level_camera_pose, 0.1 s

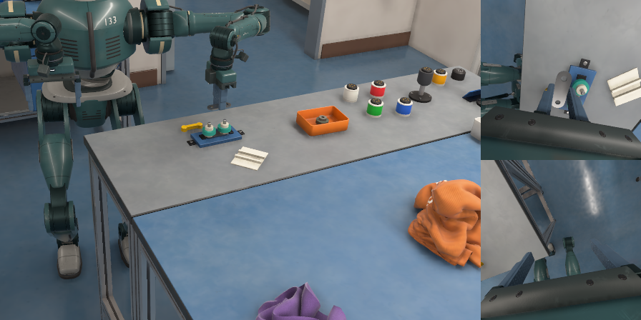R -439 790 1460, 0 100 0, -95 0 -30, 110. L -4 866 1663, 0 100 0, 47 0 -88, 26. Base. Camera 954, 4 54 84, 100 -7 0
R390698615500600500405500470110 L499716666500600500547500412026 B500500500

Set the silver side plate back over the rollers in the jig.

L498715655500600500547500412000
